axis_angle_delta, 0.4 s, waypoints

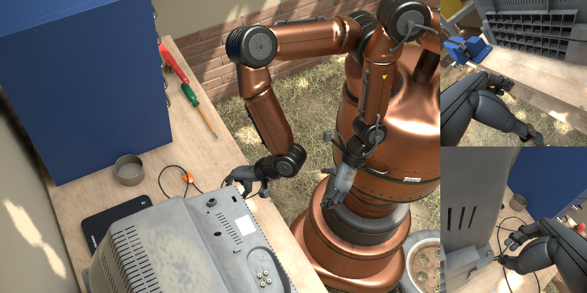R 386 -394 161, 31 -9 -95, -25 -97 1, 16, tips 13 25 104, 19 53 106, 5 54 105, -8 34 55. L 290 -171 166, -7 -45 -89, -94 -27 21, 81, tips 13 10 103, 18 -89 104, 3 -89 105, -11 -90 102. Camera 1044 -200 1384, -53 -20 -82, -33 94 -1

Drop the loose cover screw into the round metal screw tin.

right position: 1.4 -0.1 -1.9; rotation: 0.02 -0.74 0.67 0.1; gripper: 1.6; thumb: 0.0 0.0 0.0; index: 0.0 0.0 0.0; middle: 0.0 0.0 0.0; ring: 0.0 0.0 0.0
left position: 0.0 0.0 0.0
